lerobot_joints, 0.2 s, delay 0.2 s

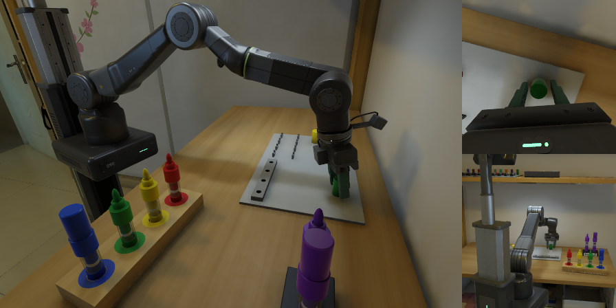R joints -13 75 29 5 66 -25, 834 132 30, 17 12 -98, 59 -80 0, 47. Torso joints 404. Base. Camera 934 -409 370, -55 71 -44, 81 59 -5
{"j1.pos": -13.1, "j2.pos": 74.5, "j3.pos": 28.5, "j4.pos": 5.2, "j5.pos": 65.9, "j6.pos": -25.1, "grip.pos": 43, "t1.pos": 403.6, "forward.pos": 0.0, "left.pos": 0.0, "turn_left.pos": 0.0}

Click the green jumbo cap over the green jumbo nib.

{"j1.pos": -13.1, "j2.pos": 74.6, "j3.pos": 28.5, "j4.pos": 5.2, "j5.pos": 66.0, "j6.pos": -25.0, "grip.pos": 16, "t1.pos": 403.6, "forward.pos": 0.1, "left.pos": 0.0, "turn_left.pos": 0.0}
